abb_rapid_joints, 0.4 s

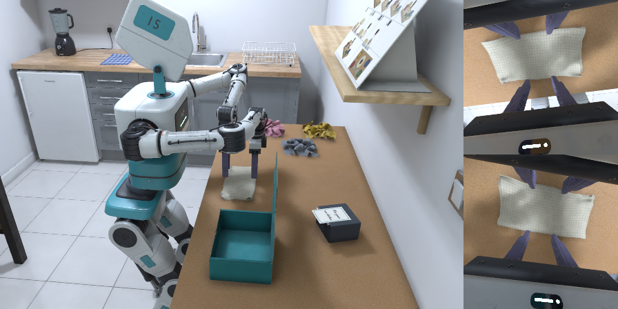R joints 94 -4 -97 78 95 -84 -100, 422 92 863, 0 0 -100, -2 100 0, 58. L joints 104 30 -107 130 94 -75 99, 300 90 863, 0 0 -100, 2 -100 0, 58. Torso joints 311. Base. Camera 477 -1290 1673, -10 88 -47, 99 11 0
T_ROB_R: MoveAbsJ [93.7,-4.0,-96.9,77.9,95.1,-83.9,-99.8], vmax, fine, tool0;
T_ROB_R: g_MoveTo 57.9;
T_ROB_L: MoveAbsJ [104.3,29.9,-106.7,130.1,93.7,-75.0,98.9], vmax, fine, tool0;
T_ROB_L: g_MoveTo 57.7;
Set_torso [311.0];
Set_base [0.0,0.0,0.0];

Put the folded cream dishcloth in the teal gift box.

T_ROB_R: MoveAbsJ [92.1,-3.9,-97.9,78.4,93.7,-82.6,-99.1], vmax, fine, tool0;
T_ROB_L: MoveAbsJ [102.3,29.5,-108.4,130.0,90.7,-73.9,99.5], vmax, fine, tool0;
Set_base [-0.1,0.0,0.0];
